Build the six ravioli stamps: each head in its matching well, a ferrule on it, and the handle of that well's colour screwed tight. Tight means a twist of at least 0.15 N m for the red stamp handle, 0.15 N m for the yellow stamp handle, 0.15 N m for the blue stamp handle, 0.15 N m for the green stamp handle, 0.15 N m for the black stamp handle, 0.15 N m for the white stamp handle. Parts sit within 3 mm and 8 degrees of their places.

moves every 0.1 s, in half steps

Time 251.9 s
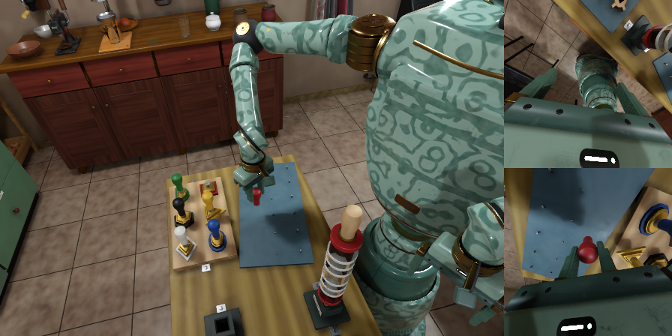C545 R490680400500600500434500425033e493586461 L581653312497600498436500577110e625586256

R432486542500398500500
R430486542500398500500
R430486542500398500500
R430486542500398500500
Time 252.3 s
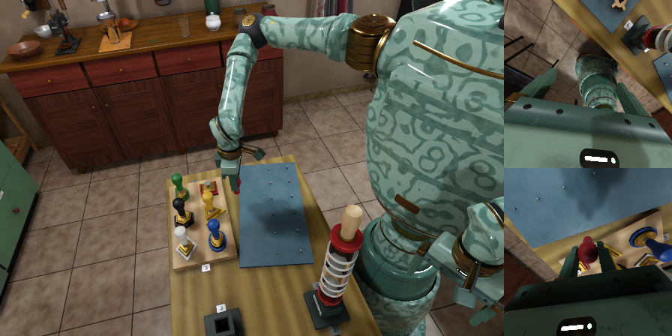C545 R477677408500600500495500400033e496585468 L581653312497600498436500577110e625586256

R432484542500400500500
R432484542500412500500e503490506
R432488542500430502500
R434498539500456502500
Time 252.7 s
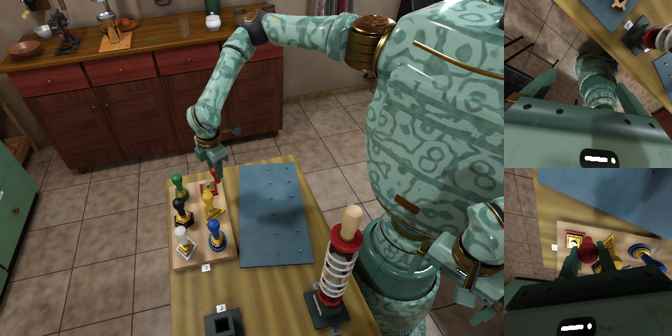C545 R459674419500600500565500424033e497583469 L581653312497600498436500577110e625586256

R442510536500480500500
R462524522500492500500
R487532509
R498522502
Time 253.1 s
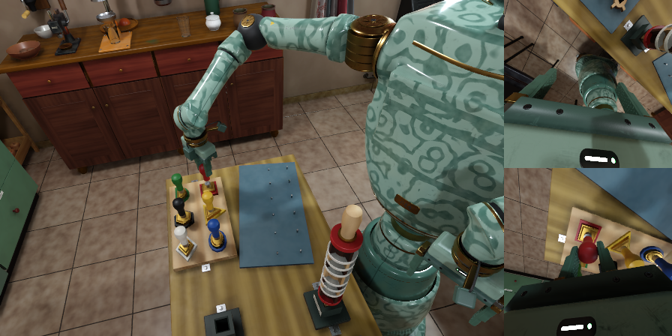C545 R451678424501600500571499430033e495585466 L580653312497600498436500577110e625586256

R500510500
hold
R502500500
hold
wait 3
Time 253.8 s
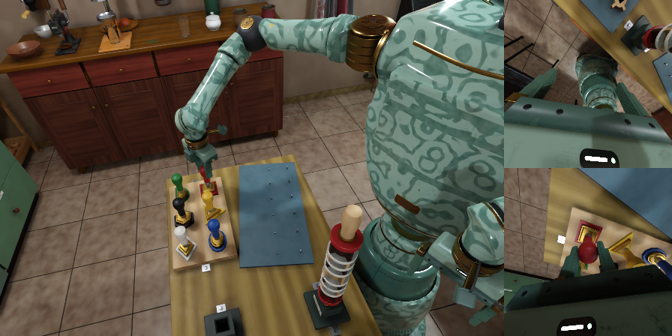C545 R451680424500600500572500430033e495586466 L581653312497600498436500577110e625586256

R502498500
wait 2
R500500500
R498502498
hold
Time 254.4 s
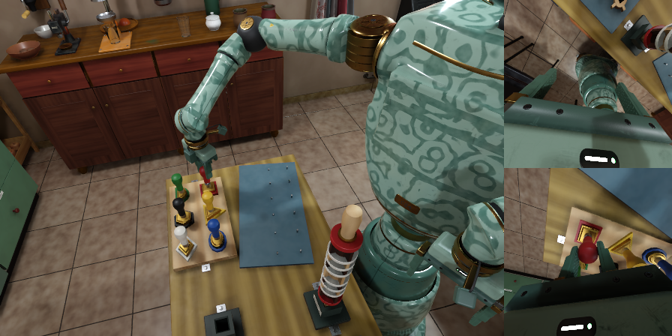C545 R450680424500600500572500430033e495586465 L581653312497600498436500577110e625586256

R500502500
R500508500
R500512500
hold
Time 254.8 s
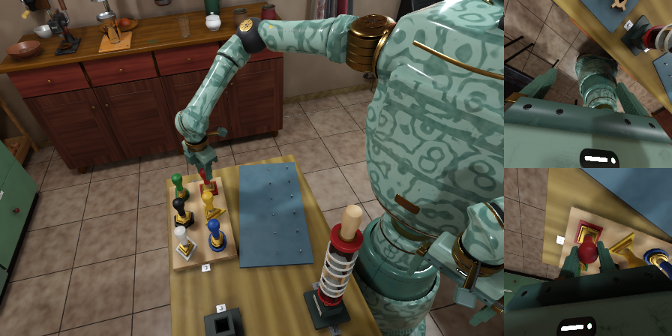C545 R450682424500600500571500430033e494587464 L581653312497600498436500577110e625586256

hold
R502502500500548500500
R502502500500598502500
R500502500500614502500e498494496
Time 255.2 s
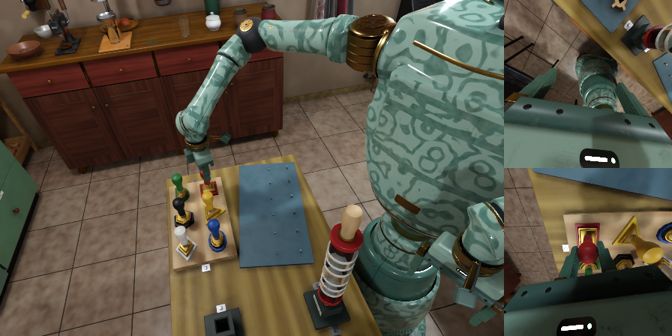C545 R451682424500600500532500405033e495587465 L581653312497600498436500577110e625586256

R500502500500616500500
R500502500500616500500
R500502502500616500500
R500502502500616500500e495494494
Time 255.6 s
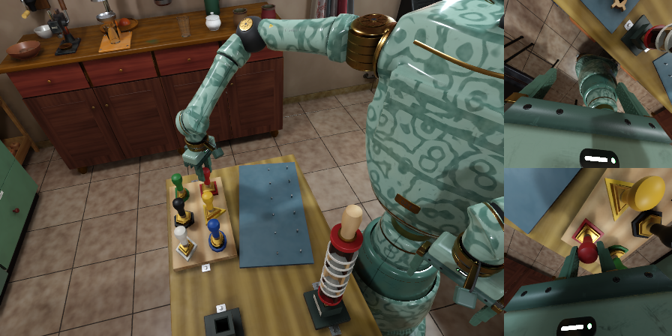C545 R450682424500600499448499415033e494586464 L581653312497600498436500577110e625586256

R502502500502618500500 L500498500
R502502500502618500500
R502502502500616500500
R500502502500614500500
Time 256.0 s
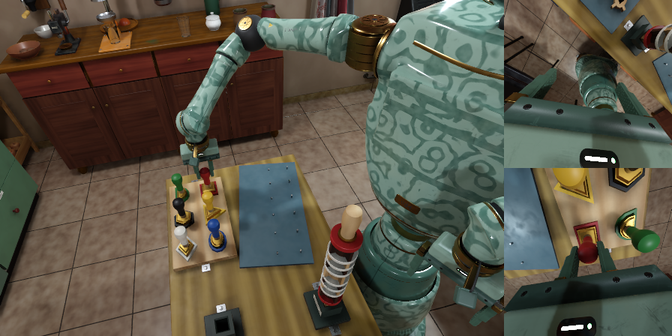C545 R450682424499600500401499487033e494585464 L581653312497600498436500577110e625586256

R500502500500616498500
R502502500500616498500
R502502500500616500500e505506506
R502502500500616500500
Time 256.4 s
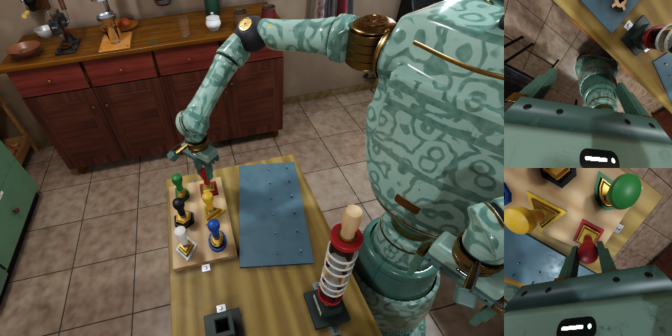C545 R450682424499600500427499568033e494585464 L581653312497600498436500577110e625586256

R502502500500616500500
R502502500500616500500
R502502500500616500500
R500500500498616500500
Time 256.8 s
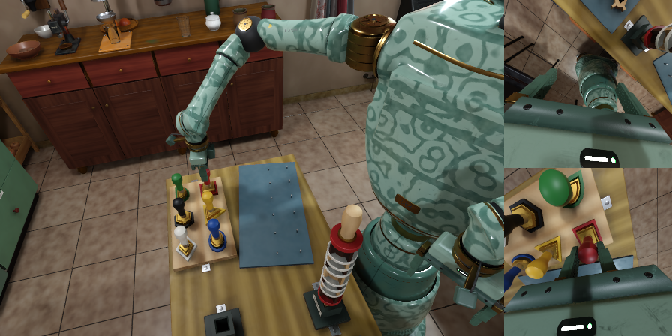C545 R450682424500600501494499600033e494585464 L581653312497600498436500577110e625586256

R500500500498616500500
R500500500500616500500
R502500500500616500500
R502500500500616502500
